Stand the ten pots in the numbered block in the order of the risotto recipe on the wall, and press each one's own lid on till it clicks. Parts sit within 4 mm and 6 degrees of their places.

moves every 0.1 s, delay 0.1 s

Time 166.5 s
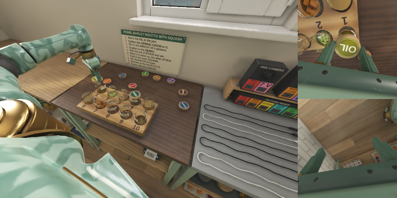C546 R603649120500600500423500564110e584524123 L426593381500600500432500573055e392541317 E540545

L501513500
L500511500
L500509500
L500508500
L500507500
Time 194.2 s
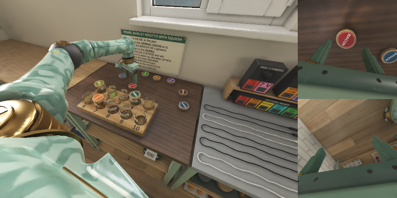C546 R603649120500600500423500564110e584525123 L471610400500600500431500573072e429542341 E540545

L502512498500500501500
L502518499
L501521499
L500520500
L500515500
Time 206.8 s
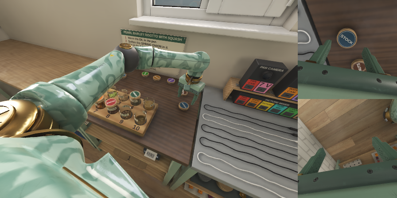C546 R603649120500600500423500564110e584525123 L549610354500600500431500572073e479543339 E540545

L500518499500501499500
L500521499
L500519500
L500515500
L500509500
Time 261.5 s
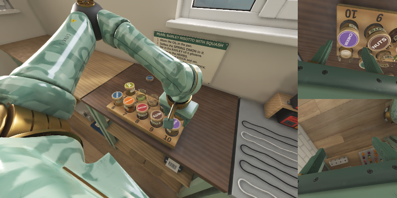C546 R603650120500600500423500564110e584525123 L525593311513598516424500565068e459517341 E540545

hold
hold
hold
hold
B503500495
B509499486
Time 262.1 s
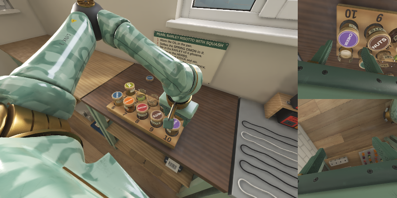C546 R603650120500600500423500564110e584525123 L525593311513598516424500565068e459517341 E540545

B516499474
B521498464
B525497457
B528497454
B528497454
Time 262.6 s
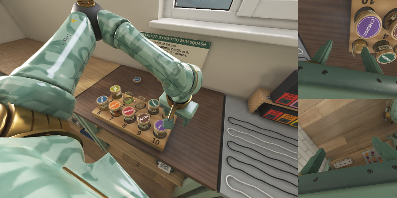C546 R603650120500600500423500564110e584525123 L525593311513598516424500565068e460517341 E540545

B526498458
B521498464
B515499474
B508499486
hold
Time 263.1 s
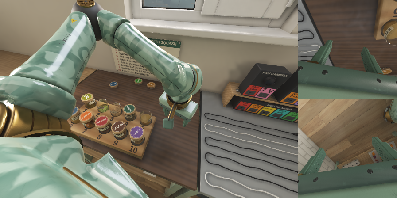C546 R603650120500600500423500564110e584525123 L524593311513598516424500565068e461517341 E540545

hold
hold
hold
hold
hold
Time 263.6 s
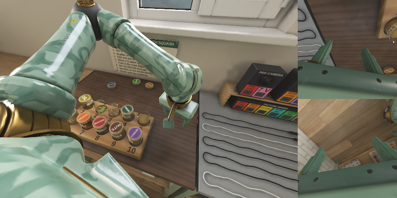C546 R603650120500600500423500564110e584525123 L525593311513598516424500565068e460517341 E540545

hold
hold
hold
hold
hold
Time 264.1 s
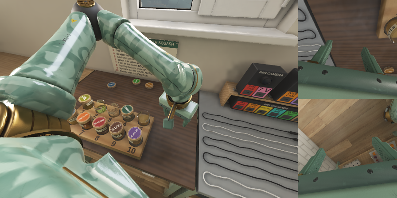C546 R603650120500600500423500564110e584525123 L524593311513598516424500565068e459517341 E540545

hold
hold
hold
hold
hold
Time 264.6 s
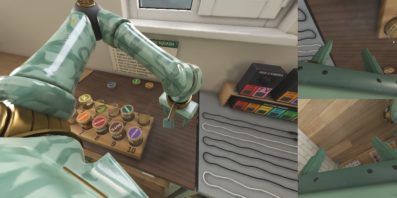C546 R603650120500600500423500564110e584525123 L525593311513598516424500565068e459517341 E540545

hold
hold
hold
hold
hold
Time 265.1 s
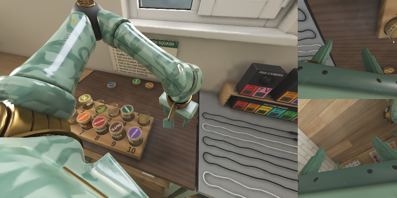C546 R603650120500600500423500564110e584525123 L525593311513598516424500565068e459517341 E540545

hold
hold
hold
hold
hold
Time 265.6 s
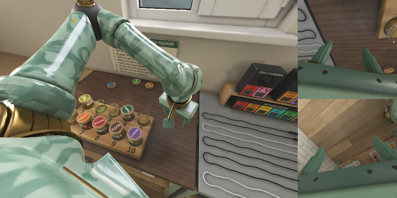C546 R603650120500600500423500564110e584525123 L525593311513598516424500565068e459517341 E540545

hold
hold
hold
hold
hold
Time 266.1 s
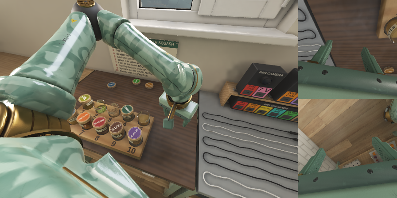C546 R603650120500600500423500564110e584525123 L525593311513598516424500565068e459517341 E540545

hold
hold
hold
hold
hold
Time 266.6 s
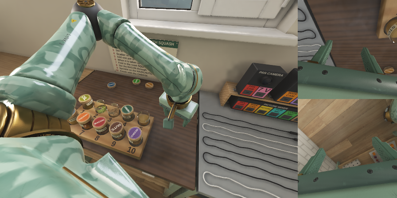C546 R603650120500600500423500564110e584525123 L525593311513598516424500565068e459517341 E540545

hold
hold
hold
hold
hold
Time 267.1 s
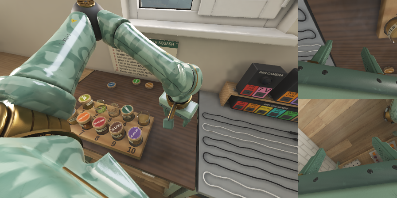C546 R603650120500600500423500564110e584525123 L525593311513598516424500565068e459517341 E540545

hold
hold
hold
hold
hold
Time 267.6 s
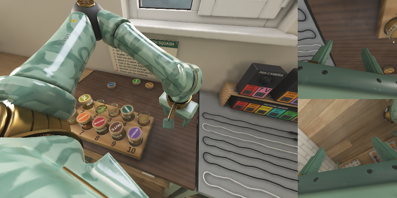C546 R603650120500600500423500564110e584525123 L525593311513598516424500565068e459517341 E540545

hold
hold
hold
hold
L495499510500500500504
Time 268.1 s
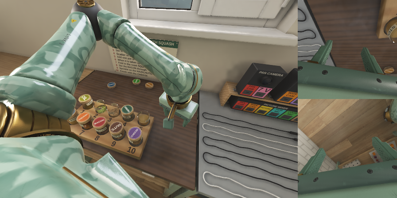C546 R603650120500600500423500564110e584525123 L525593311513598516424500565068e459517341 E540545

L489500522500499500500
L483502535500498500500
L478504544500497500500
L476506548500496500500
L476507549500496500500
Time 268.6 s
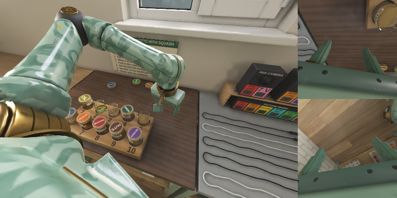C546 R603650120500600500423500564110e584525123 L517594328513598516422500562072e446521342 E540545

L476507550501496500500
L475507549501496500500
L475508549501497500500
L476507549501497500500
L477507549500496500500
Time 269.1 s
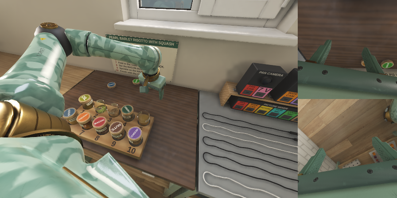C546 R603650120500600500423500564110e584525123 L504599354512598517418500557072e428529340 E540545

L477507549500496500500
L476507549501496500500
L476507549501496500500
L477507549501496500500e502503501
L478507549501496500500e507502503
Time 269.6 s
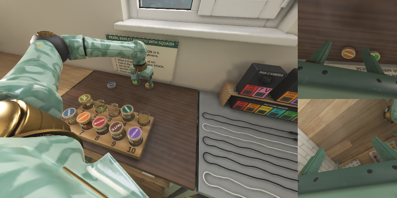C546 R603650120500600500423500564110e584525123 L492603381511598517414501551072e422534339 E540545

L478507548501496500500
L477508548501496500500
L478508547501497500500
L480509544501497500500
L486509534
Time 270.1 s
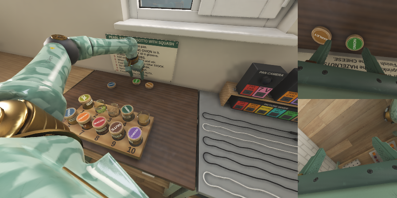C546 R603649120500600500423500564110e584525123 L479608406509598518411500545072e428537341 E540545

L492508522501499500500
L497504511
hold
hold
hold
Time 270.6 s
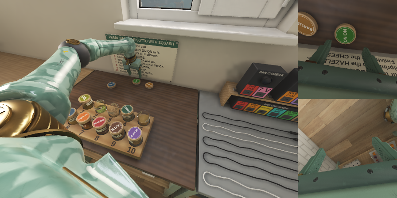C546 R603649120500600500423500564110e584525123 L476611415509598518410500544072e435541343 E540545

hold
hold
hold
hold
hold
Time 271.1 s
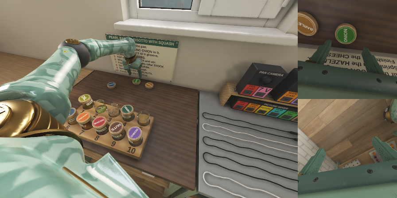C546 R603649120500600500423500564110e584525123 L476611415509598518410500544072e435541343 E540545

hold
hold
L501501498501499500500
L503503496
L503506496
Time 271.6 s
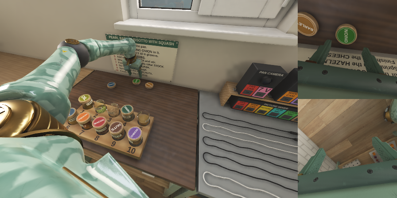C546 R603649120500600500423500564110e584525123 L476611414509598519410500543072e435541343 E540545

L502511496
L502516498
L501519499
L500517500
L499513500
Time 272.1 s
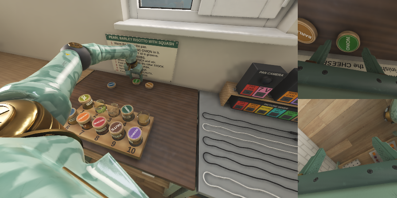C546 R603649120500600500423500564110e584525123 L477619413509598519410500543072e436544343 E540545

L500508500
L500504500
hold
hold
L500500500500500500468
hold
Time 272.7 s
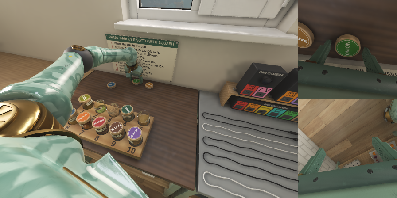C546 R603649120500600500423500564110e584525123 L477622413509598519410500543072e437546343 E540545

hold
hold
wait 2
L498489497e495491500
L496477494e487484498
L490467484499500500500
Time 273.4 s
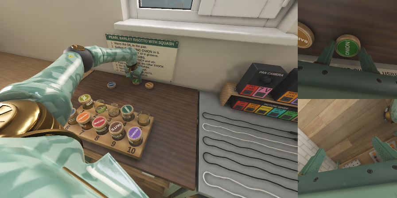C546 R603649120500600500423500564110e584525123 L477621412509598519410500543054e436544343 E540545

L484465473
L479468465
L476474459
L474480456
L473485455
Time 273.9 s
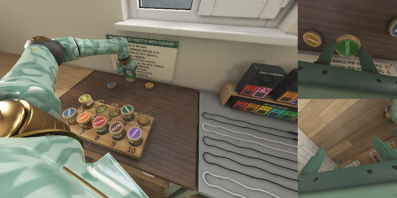C546 R603650120500600500423500564110e584525123 L468604398509598520410499543054e415537336 E540545

L472488454
L472490453
L472491453498500500500
L472492453e467517460
L471492453e470520458
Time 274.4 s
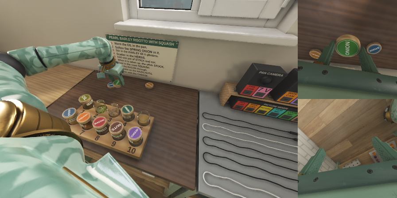C546 R603650120500600500423500564110e584525123 L454597374509598520410500543054e392542318 E540545

L471493453499501500500
L472494454
L474496457e481512455
L480499466e487511463
L486502478e493507475
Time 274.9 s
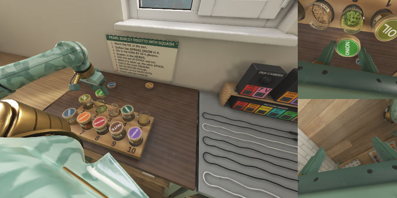C546 R603650120500600500423500564110e584525123 L439594350509598520410500544054e379551294 E540545

L493502489e497505487
Le499502496
hold
hold
L501503499
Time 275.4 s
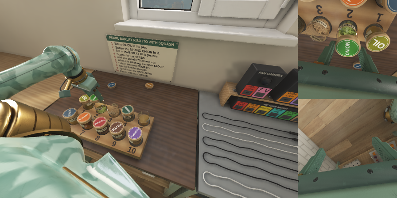C546 R603650120500600500423500564110e585526124 L436595344509598519410500544054e377554287 E540545

L501506498
L501508498
L501508499
L501508499
L500507500
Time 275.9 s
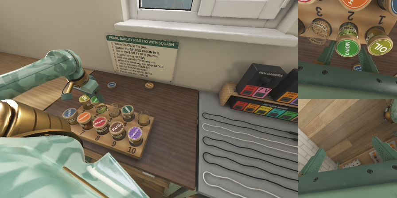C546 R603650120500600500423500564110e585525124 L436598344509598519410500544054e377555287 E540545

L500506500
L500506500
L500507500
L500507500
L500508500e501506499
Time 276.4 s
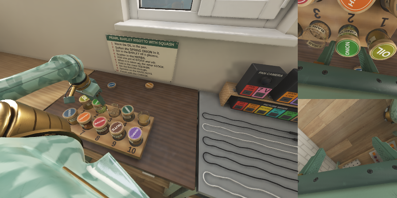C546 R603650120500600500423500564110e585525124 L436602344509598519410500544054e377555286 E540545

L500510501499500500500
L500511501
L500509501
L499505500
L499499500
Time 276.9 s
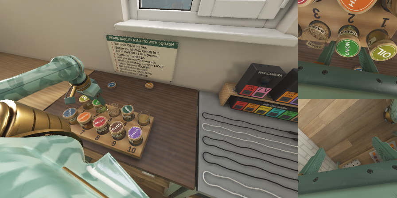C546 R603650120500600500423500564110e584525124 L436602344509598519410500543055e377556287 E540545

L499495500
L500492500
L500493499
hold
L500499500
